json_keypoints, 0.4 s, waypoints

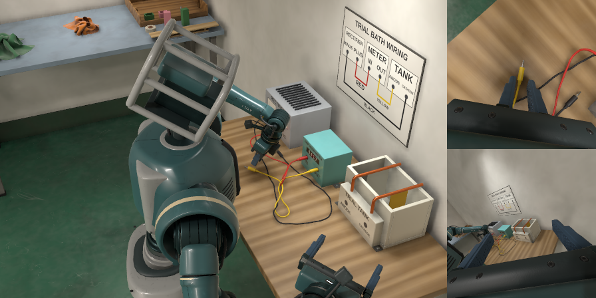R 337 -357 437, 60 80 -7, 78 -60 -16, 110. L 282 471 55, -30 24 -92, 64 77 -1, 22. Base. Camera 43 -1089 1250, 6 81 -59, 100 -9 -2
{"right": {"points": [265.1, -452.7, 445.7, 286.5, -317.9, 447.7, 388.0, -396.5, 427.1]}, "left": {"points": [317.4, 442.0, 166.2, 295.1, 486.7, 55.0, 268.5, 454.4, 55.3]}, "base": [0.0, 0.0, 0.000]}

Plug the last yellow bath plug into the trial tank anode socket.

{"right": {"points": [265.2, -452.7, 445.8, 286.6, -317.9, 447.7, 388.1, -396.4, 427.1]}, "left": {"points": [307.1, 450.0, 127.2, 284.1, 494.2, 16.0, 258.1, 461.5, 16.2]}}
